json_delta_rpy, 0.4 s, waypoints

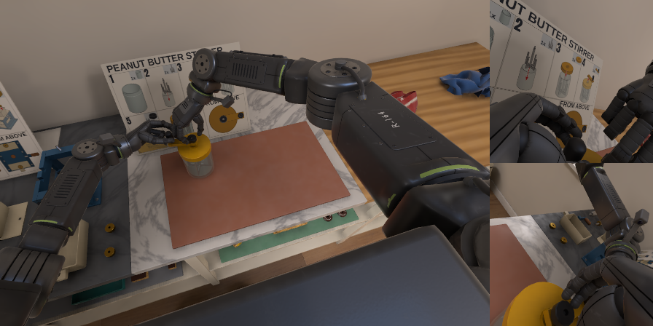R 564 -1 172, 0 -1 -100, -28 96 -1, 29, tips 13 18 105, 20 60 105, 5 59 106, -8 33 55, -18 33 50. L 590 54 167, -27 -93 -26, -96 28 0, 23, tips 13 -22 104, 20 -57 106, 5 -57 105, -8 -34 55, -18 -33 50. Base. Head -17 57. Camera 122 -21 681, 52 -16 -84, -29 -96 0

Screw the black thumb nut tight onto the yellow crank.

{"right": {"position": {"x": -1.4, "y": 2.6, "z": -5.7}, "rotation": {"roll": 0.6, "pitch": -0.1, "yaw": 14.3}, "grip": 0.21, "thumb": {"thumb_x": 0.1, "thumb_y": 3.5, "thumb_z": 0.1}, "index": {"index_x": 0.0, "index_y": -7.9, "index_z": 0.0}, "middle": {"middle_x": 1.0, "middle_y": -7.5, "middle_z": -0.5}, "ring": {"ring_x": 0.0, "ring_y": 0.4, "ring_z": -0.3}, "little": {"little_x": 0.2, "little_y": 0.1, "little_z": -0.4}}, "left": {"position": {"x": 4.8, "y": -1.6, "z": 0.2}, "rotation": {"roll": 0.2, "pitch": -0.3, "yaw": -1.6}, "grip": 0.27, "thumb": {"thumb_x": -0.4, "thumb_y": 0.5, "thumb_z": 0.3}, "index": {"index_x": -0.3, "index_y": 0.1, "index_z": 0.2}, "little": {"little_x": 0.2, "little_y": 0.0, "little_z": 0.1}}, "base": {"forward": -0.1, "left": -0.1, "turn_left": 0.0}}
